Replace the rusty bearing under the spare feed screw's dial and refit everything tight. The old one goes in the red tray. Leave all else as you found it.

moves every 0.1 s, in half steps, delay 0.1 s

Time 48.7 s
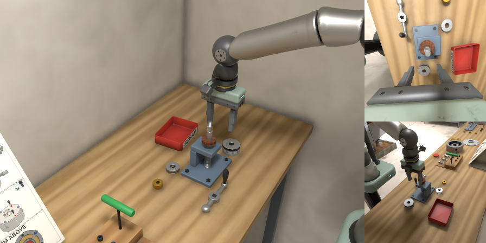C534 R529651470500600500416500554058e601562425

R464466461
R475504471
R485540485
R494564496
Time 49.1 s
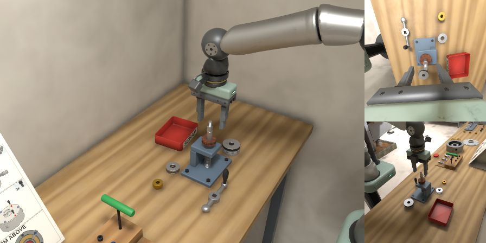C534 R522646462500600500416500554058e599562422

R500566500
R501554502
R500532500
R500512500
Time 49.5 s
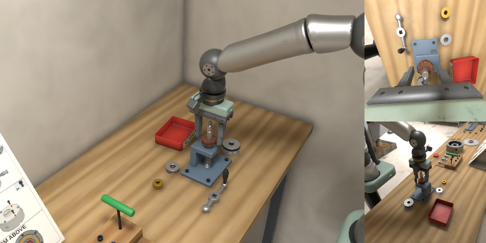C534 R521659462500600500416500554058e596564425

R502502499
hold
R500500500500500500460
R500500500500500500460
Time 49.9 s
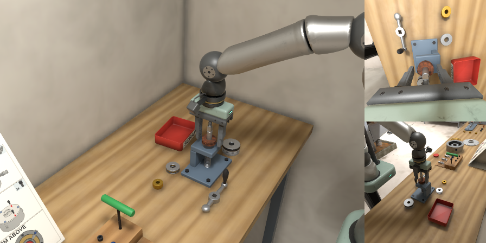C534 R522660462500600500416500553056e596564425

R500500500500500500460
hold
R500496500
R500486500
R500482500
hold
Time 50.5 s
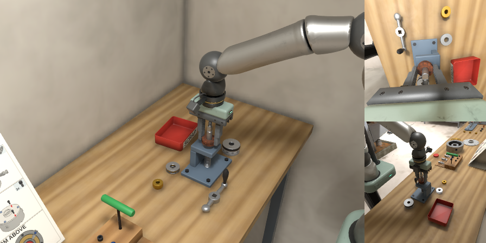C534 R521659462500600500416500554040e596564425

hold
R500484500501528502500
R500486500501558502500
R500484500500582500500
